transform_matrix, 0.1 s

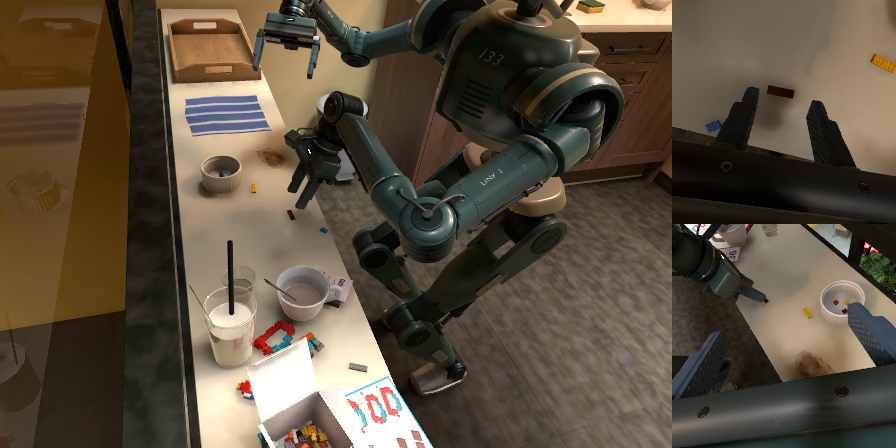R 444 -207 231, 34 75 -56, 91 -41 -1, 110. L 457 19 54, 39 3 -92, 7 -100 0, 45. Camera 665 751 666, -29 -69 -67, -95 29 10
right matrix: 0.235 0.912 0.337 0.444 0.512 -0.411 0.755 -0.207 0.826 -0.005 -0.563 0.231; gripper: 0.110
left matrix: 0.917 0.074 0.391 0.457 0.069 -0.997 0.026 0.019 0.392 0.003 -0.920 0.054; gripper: 0.045

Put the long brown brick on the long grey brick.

right matrix: 0.235 0.912 0.336 0.444 0.512 -0.411 0.755 -0.207 0.826 -0.006 -0.563 0.231
left matrix: 0.918 0.073 0.391 0.469 0.069 -0.997 0.025 0.022 0.392 0.004 -0.920 0.036
